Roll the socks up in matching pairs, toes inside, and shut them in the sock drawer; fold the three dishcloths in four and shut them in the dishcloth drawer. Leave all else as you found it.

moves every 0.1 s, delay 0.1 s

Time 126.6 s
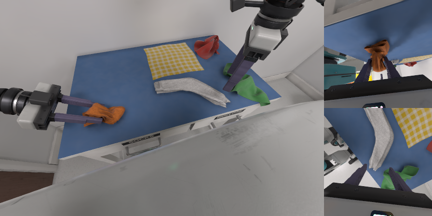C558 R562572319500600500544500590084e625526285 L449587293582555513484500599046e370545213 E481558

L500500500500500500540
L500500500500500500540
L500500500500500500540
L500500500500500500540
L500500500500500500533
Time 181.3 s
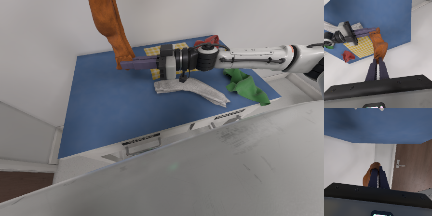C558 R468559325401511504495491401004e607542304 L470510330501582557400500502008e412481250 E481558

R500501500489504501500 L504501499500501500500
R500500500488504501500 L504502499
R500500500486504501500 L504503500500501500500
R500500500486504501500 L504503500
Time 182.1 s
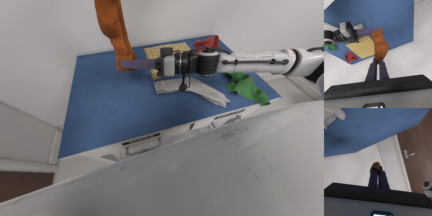C558 R468559325401510512484453413004e608544303 L474512330503582557400500506008e413482251 E481558

R500500500484505503500 L505503498500501500500
R500500500484505503500 L505503498500502500500
R500500500483505503500 L504503499
R500500500483504503500 L502503499500501500500
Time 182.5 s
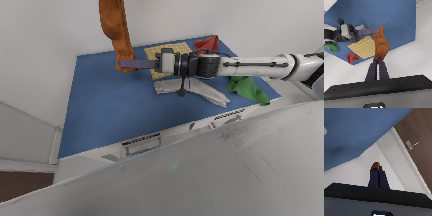C558 R468560325402510517480432429004e608548302 L476513329505582557400500508008e413482252 E481558

R500500500483502504500 L502503499500501500500
R500500500483501504500 L501503500500502500500
R500500500483502504500 L500503500
R500500500483502503500 L500503500501501499500
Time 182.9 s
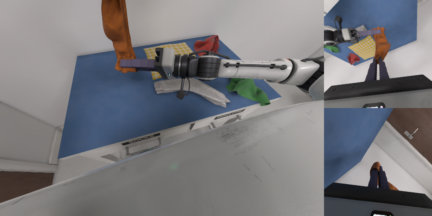C558 R468559325402510519482417448004e608551302 L477515329505582557400500510008e413483252 E481558

R500500500483502503500 L501502500501501500500
R500500500483502504500 L500502500500502500500
R500501499483501504500 L501503500
R499500500483501504500 L500503500500501500500
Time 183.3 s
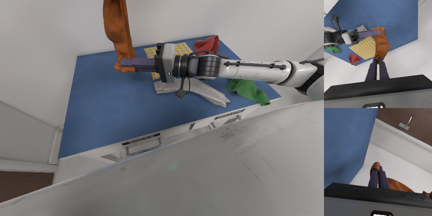C558 R468559325402510519485405472004e608553301 L477516329507581558401500512008e411484252 E481558

R500500500484502503500 L500502500500501500500
R500501500484502503500 L500501500500502500500
R500500500484501503500 L501501499
R500500501485501503500 L501502500500501500500
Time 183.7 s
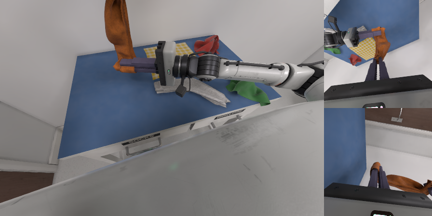C558 R468559325402510519490401498004e608555300 L477517329508582557401500514008e410485253 E481558

R500500501486502503500e499501500 L501502500500501500500
R500501500486502503500 L500501500500501500500
R500500499487501503500 L500501500500501500500
R500500500488501503500 L500502500500501500500
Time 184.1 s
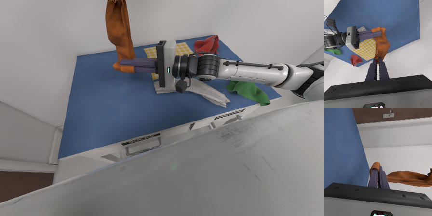C558 R468560325402510519495403523004e608555300 L477518329509582557401500516008e410485253 E481558

R500501501488501502500 L500502500500501500500
R500500500489501502500 L501501500500501500500
R500500500490501502500 L501501499
R500500500491501502500 L501502500501501500500
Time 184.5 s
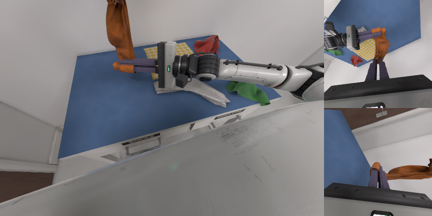C558 R468559325402509519499409540004e608556300 L477519329510582556402500518008e410486253 E481558

R500501500492501502500
R500500500495500501500
hold
hold
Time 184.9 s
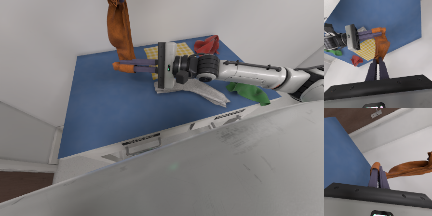C558 R468559325402509519502414551004e608557300 L477519329511582557402500519008e409486253 E481558

hold
R500500500497500500500 L499500500
R500500500494500501500 L498501500
R500501500493500501500 L498502500
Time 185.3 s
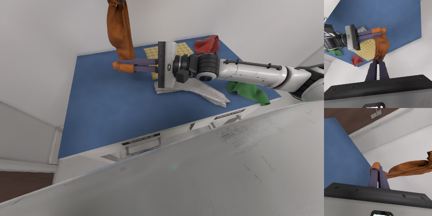C558 R468559325402509518501415552004e608557300 L477519329511582557402500519008e409487253 E481558

R500501500492500501500
R500500500491500501500 L499501501
R500500500491500502500 L499502501
R500500500490500502500 L499502500
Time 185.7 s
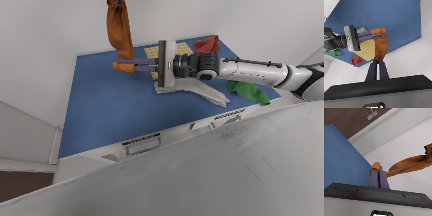C558 R468559325402510517503422562004e608556300 L477520329511582557402500519008e408487253 E481558

R500500500490500502500 L499502500
R500500500489500502500e500502499 L499502501
R500501500489500502500 L499502501
R500501500488500502500 L500503500
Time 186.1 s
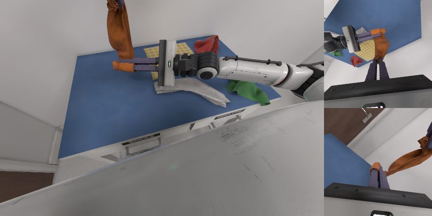C558 R468560325402510516505433574004e608556300 L476522329511582557402500519008e408488253 E481558

R500500500488501502500 L500503500
R500500500488500502500 L499503500
R500500499487500502500 L499503500
R500500500486500502500 L499503500
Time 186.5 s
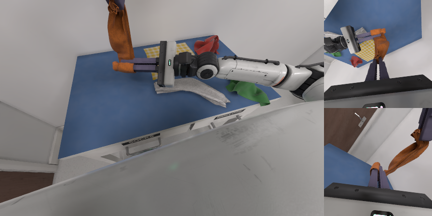C558 R468560325401509514507447585004e608555300 L476523329510581557402500519008e407488253 E481558

R500500500486500503500 L500504500
R500500500486501502500 L500504501
R500500500486501502500 L499503501e500499498
R500500500486500503500 L499503500
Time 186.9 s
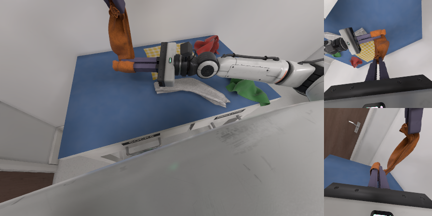C558 R468560325401509513509464593004e608553301 L476524329511581557402500519008e407489253 E481558

R500500500486500503500 L500502500
R500500500486500502500 L500503500
R500500500485500502500 L500504500
R500500500485500503500 L500504500
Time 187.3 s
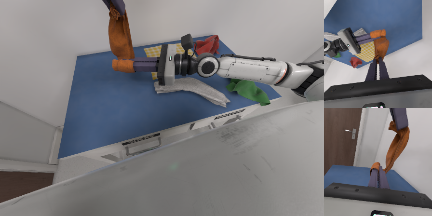C558 R468559325401508511510489599004e608555301 L476526329511582557402500519008e406489253 E481558

R500500500485501503500 L500503500
R500500500486501502500 L499503500
R500500500486500502500 L499503500
R500500500485500503500 L500503501
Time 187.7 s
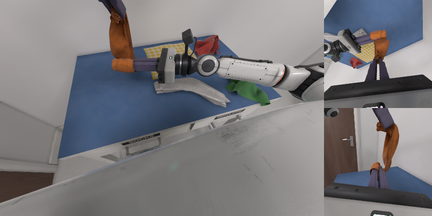C558 R468559325401507511511509599004e608556300 L476527329511582557402500519008e406489253 E481558

R500500500486501503500 L500504501
R500500500486501502500 L500504500
R500500500486500502500e500498501 L500503500
R500501500486500502500 L500503500
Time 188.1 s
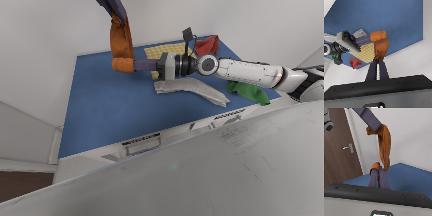C558 R468559325401505510511534593004e608558299 L475529330510581557402500519008e405490253 E481558

R500500500487500502500 L500504500
R500500500487501502500 L499504500
R500500500487501502500 L499504500
R500499500488500502500 L500503500
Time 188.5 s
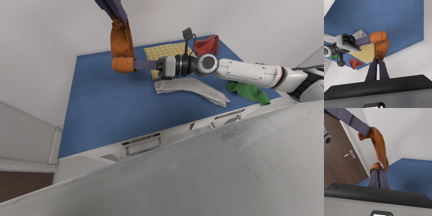C558 R468559325401504509510553584004e608558299 L475531330510581557402500519008e405491254 E481558

R500500500488500502500e500499500 L500503500
R500500500489500502500 L500503500
R500500500490501502500 L500503500
R500500499490501502500 L500503500
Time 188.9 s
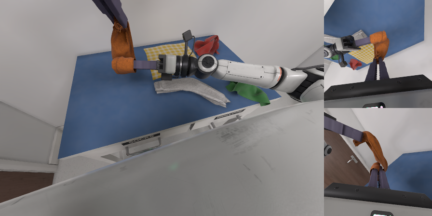C558 R468560325400503509508568573004e608558299 L475532330511581557402500519008e405491254 E481558

R500500500490500502500 L499503500
R500500500491500501500 L499503500
R500500500492500501500 L500502500
R500500500492500501500 L500502500
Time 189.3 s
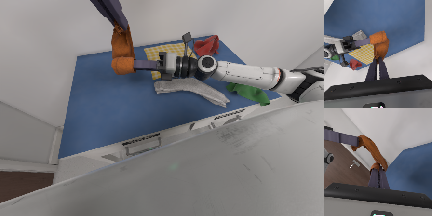C558 R468560325400502509507578562004e608559299 L475534330511581557402500519008e404492254 E481558

R500500500493500501500 L500502500
L500501500
hold
hold
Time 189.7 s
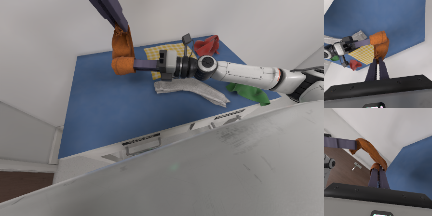C558 R468560325400501509506583555004e608559299 L475534330511581557402500519008e404492254 E481558

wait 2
L499501494499500500500
L498502488
L497502485
L497503484499499500500
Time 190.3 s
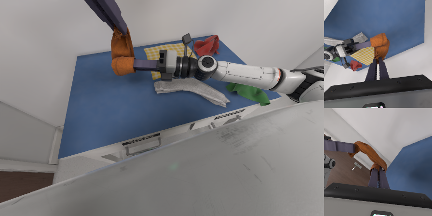C558 R468560325400501509506583555004e608559299 L475535327511582556402500519008e403492253 E481558

L497506483
L496508483499499500500e493498491
L496509483498499500500
L497511482
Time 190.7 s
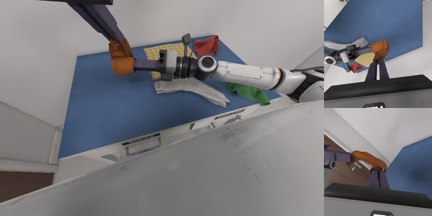C558 R468560325400501509506583555004e608559299 L473538319510582556401500517008e399492249 E481558

L497513484499499501500
L496515486499499501500
L496517489498499500500
L497519491498499500500
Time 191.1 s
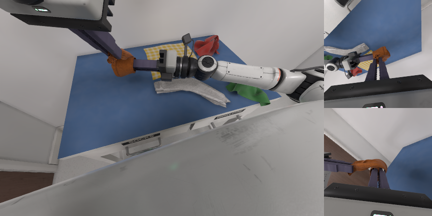C558 R468560325400501509506583555004e608559299 L471544312508583555401500516008e397493247 E481558

L498519494498499500500
L498518497499499500500
L498517499499499500500
L498516501499498500500e501502503
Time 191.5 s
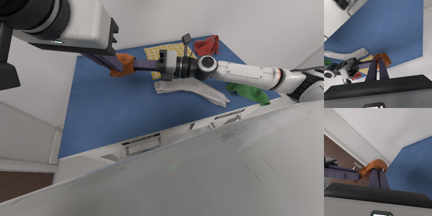C558 R468560325400501509506583555004e608559299 L470551310508585553401500514008e395495248 E481558

L498514503
L499512504499499501500
L499511505498499500500
L499510506
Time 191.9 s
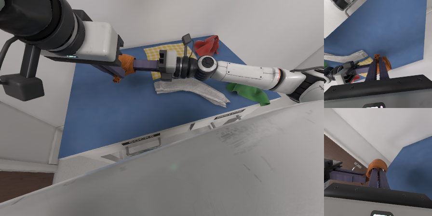C558 R468560325400502509506583555004e608559299 L470558311506586551401500512008e395497249 E481558

L498508505499499500500
L499506505
L499505505
L499504504
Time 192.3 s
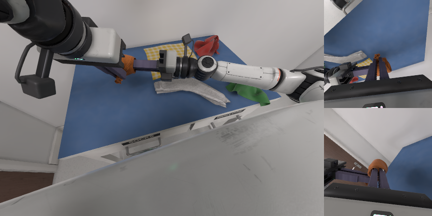C558 R468560325400502509506583555004e608559299 L469562314506586550401500511008e396499251 E481558

L499502502499499501500
hold
L500501501500500500500
hold
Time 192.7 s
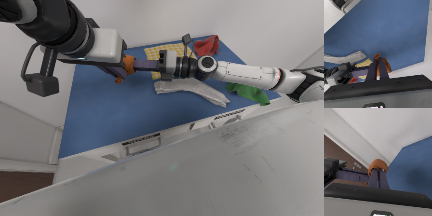C558 R468560325400502509507583555004e608559299 L469562314505587550401500511008e396499252 E481558

hold
L499501499500499500540
L499501498500499500540
L499500498500500500540
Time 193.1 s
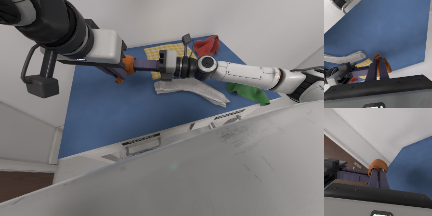C558 R468560325400502509506583555004e608559299 L469562314505586550401500511008e396499252 E481558

L500500499500500500540
R500500500499500500500 L501500500500500500540
L501500500500500500531
L500500500
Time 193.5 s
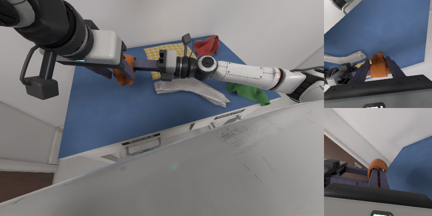C558 R468560325400501509506584555004e608559299 L469562314505586550401500510064e396499252 E481558

hold
hold
L499499500500501501504
L498495496499502502500
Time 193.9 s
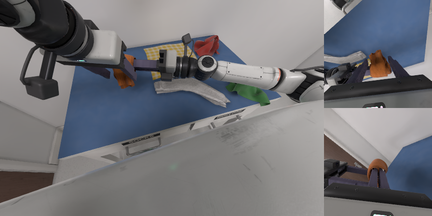C558 R468560325400502509506584555004e608559299 L469562314505586550401500510076e396500252 E481558

L497489492498504502505
L496485490498506503500
L494484490498506504505
L495484491498507504500
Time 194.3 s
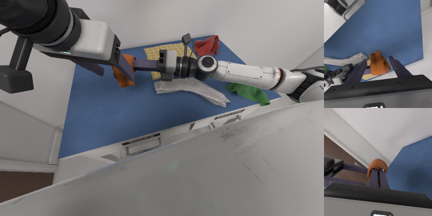C558 R468560325400502509506584555004e608559299 L467557310505588548402496518090e395498249 E481558

L496485493498508504504
L497487497497509504500
L497490501497510505504e502496498
L498491504497511505500e503497500
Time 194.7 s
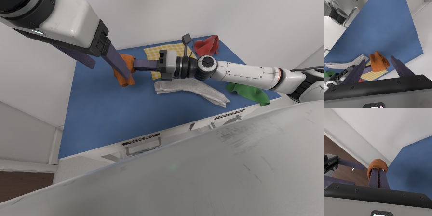C558 R468560325400502509506584555004e608559299 L466551308506590544405491531098e394496247 E481558

R500500500 L497490505496512505504e503499503
L496490507496513505500
L496491508496513505505
L496492508496514505500
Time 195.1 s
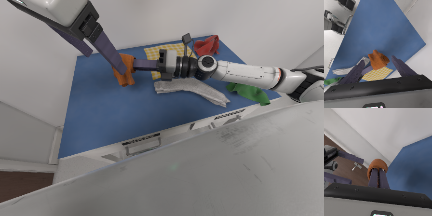C558 R468559325400502509506584555004e608558299 L464547310506592538413487547102e395495248 E481558

L496492509496515506504
L496493509496515506500
L497494509496515506504
L497495509496514506500
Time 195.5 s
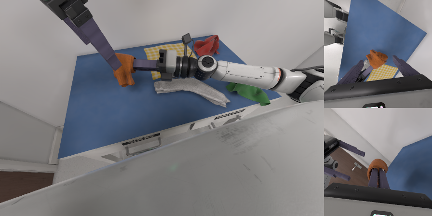C558 R468559325400502509506584555004e608558299 L462543314506595530427484566111e398496252 E481558

L497496508496514506505
L497497507496514506500
L498498505496514505500e510497506
L499499504496514504500
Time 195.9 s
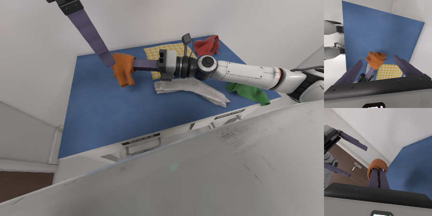C558 R468559325400502509506584555004e608558299 L461541317504597522445483582120e403496256 E481558

L500500504496514503500
L501502504496514502500
L502503504496515502500
L502503504495515503500
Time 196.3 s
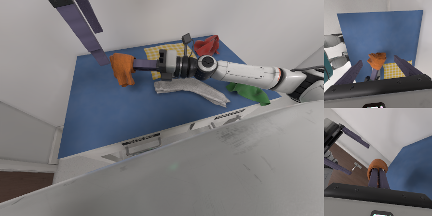C558 R468559325400502509506584555004e608558299 L461542319504599514469488594120e407497259 E481558

L503503504495515502503
L504504504496515502500
L503504503496514502500
L503503503496512502500
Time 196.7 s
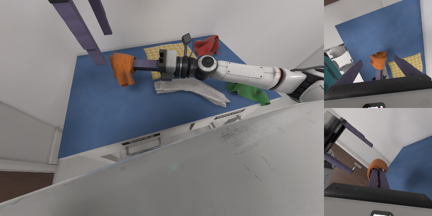C558 R468559325400502509506584555004e608558299 L463543321503600506492494600123e412499264 E481558

L503503503497510502500
L502502502498508501500
L501501501498507501500
L501501501
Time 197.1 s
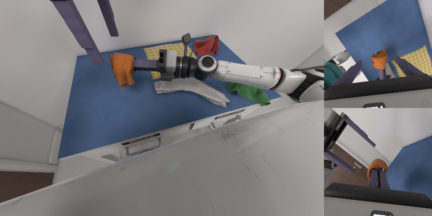C558 R468559325400502509506584555004e608558299 L463544322501600500507499600123e416500267 E481558

hold
hold
L500506501500500500497
L500514501e497502500
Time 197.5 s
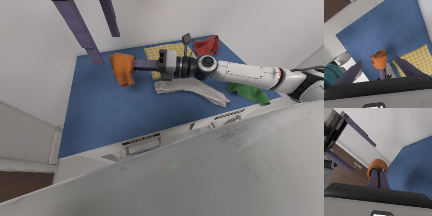C558 R468559325400502509506584555004e608559299 L464544322500600500509500600123e418500268 E481558

L500519501
L501520501
L501521502500500500497
L501521502
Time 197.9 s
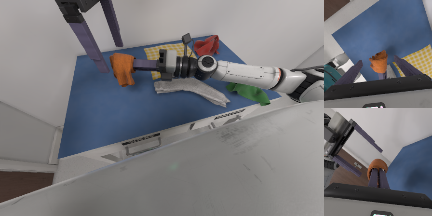C558 R468559325400502509506584555004e608558299 L464553323500600500510500600117e416503268 E481558

L501520502500500500497
L500519502
L500518503500500500497
L500517503
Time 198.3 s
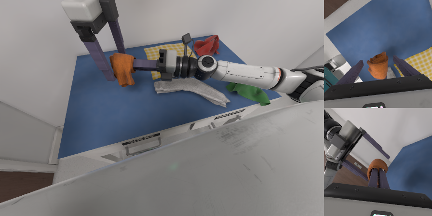C558 R468559325400502509506584555004e608558299 L464561324500600500510500600114e414508269 E481558

L501513502500500500497
L500508501
L500504501500500500497
hold
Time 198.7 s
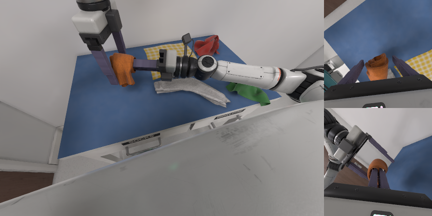C558 R468559325400502509506584555004e608558299 L464567325500600500510500600105e414511270 E481558

hold
L500500500500500500497
hold
L500500500500500500497
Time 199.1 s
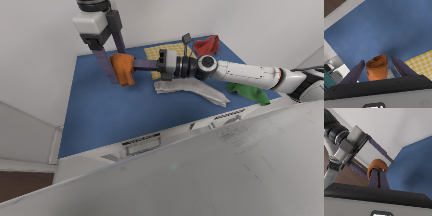C558 R468559325400502509506584555004e608558299 L464567325500600500510500600102e414511271 E481558

hold
L500500500500500500497
hold
L500500500500500500497
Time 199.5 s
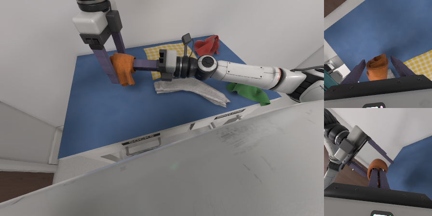C558 R468559325400502509506584555004e608558299 L464567325500600500510500600096e414511271 E481558

hold
L500500500500500500497
hold
L500500500500500500497
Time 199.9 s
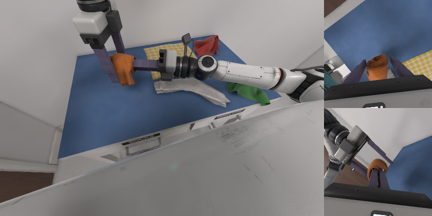C558 R468559325400502509506584555004e608558299 L464567325500600500510500600090e414511271 E481558

hold
L500500500500500500497
hold
L500500500500500500497
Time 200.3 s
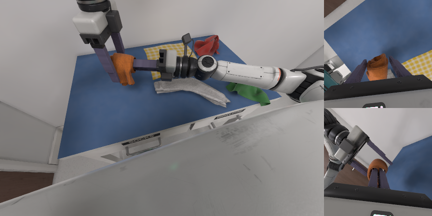C558 R468559325400502509506584555004e608558299 L464567325500600500510500600084e414511271 E481558

hold
L500500500500500500497
hold
L500500500500500500497
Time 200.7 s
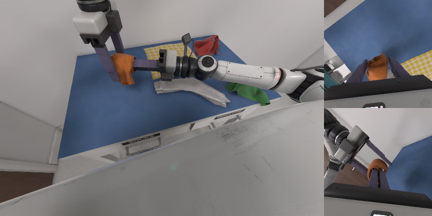C558 R468559325400502509506584555004e608558299 L464567325500600500510500600078e414511271 E481558

hold
L500500500500500500497
hold
L500500500500500500497
